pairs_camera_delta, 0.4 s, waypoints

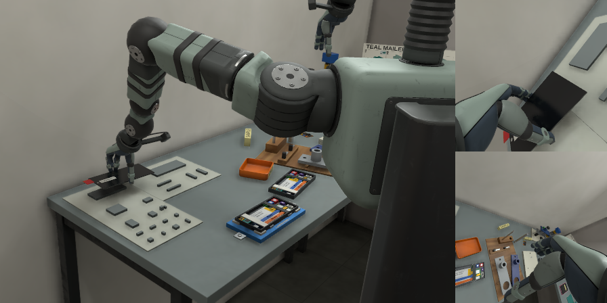R 254 -271 1255, -5 92 38, -9 -38 92, 81, tips 13 -10 103, 18 89 104, 3 90 105, -11 90 102. L -287 63 1286, -6 92 39, 72 31 -63, 72, tips 12 2 105, 20 -83 106, 5 -83 105, -8 -35 48. Base. Camera 618, 5 -92 -38

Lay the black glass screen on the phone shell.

R: position x=+0 y=+0 z=+1 | L: position x=+38 y=+1 z=-11 rotation rx=-1.4 ry=+15.6 rz=+6.7 grip=-15 thumb thumb_x=+0 thumb_y=-14 thumb_z=+1 index index_x=+0 index_y=+5 index_z=+1 middle middle_x=+0 middle_y=+9 middle_z=+0 ring ring_x=+0 ring_y=-1 ring_z=-1
